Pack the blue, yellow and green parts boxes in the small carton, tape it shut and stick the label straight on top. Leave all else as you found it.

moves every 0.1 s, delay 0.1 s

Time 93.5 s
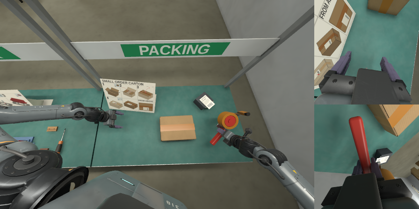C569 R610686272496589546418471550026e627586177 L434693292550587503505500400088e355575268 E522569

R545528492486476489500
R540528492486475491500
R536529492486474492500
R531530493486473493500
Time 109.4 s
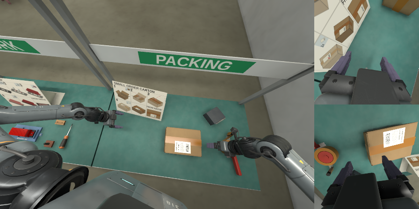C569 R589676248482598502402482509088e629580184 L434693292550587503505500400088e355575268 E522569

hold
R500501501
hold
R500500500
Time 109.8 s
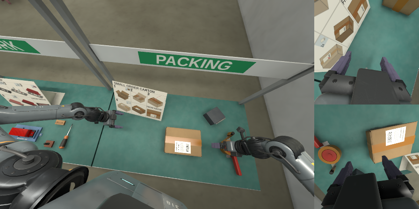C569 R595673248479598502403479509088e629579182 L434693292550587503505500400088e355575268 E522569

hold
hold
hold
hold
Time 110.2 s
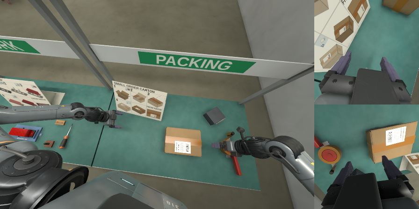C569 R595673248479598502403479509088e629579182 L434693292550587503505500400088e355575268 E522569

hold
hold
hold
hold
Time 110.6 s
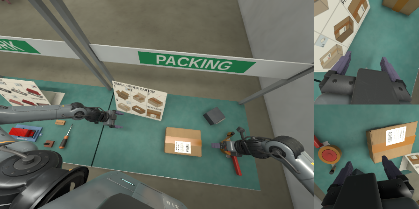C569 R595673248479598502403479509088e629579182 L434693292550587503505500400088e355575268 E522569

done
